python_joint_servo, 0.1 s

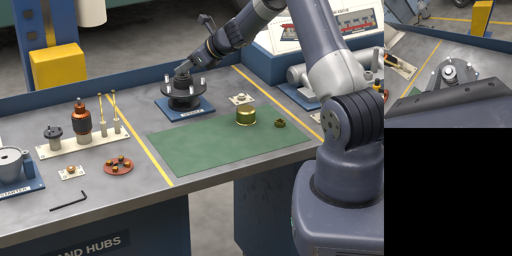R joints 56 49 82 85 29 70, 505 -462 129, 76 -25 -60, -31 -95 1, 35. Torso joints 554. Base. Camera 181 1178 910, 16 -85 -51, -99 -16 -4
arm.servo_j([0.975, 0.861, 1.424, 1.491, 0.513, 1.219])
arm.gripper.move(0.035)
torso.move(0.554)
base.move(0.000, 0.000, 0.000)

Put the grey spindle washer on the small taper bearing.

arm.servo_j([0.975, 0.870, 1.425, 1.507, 0.512, 1.199])
arm.gripper.move(0.000)
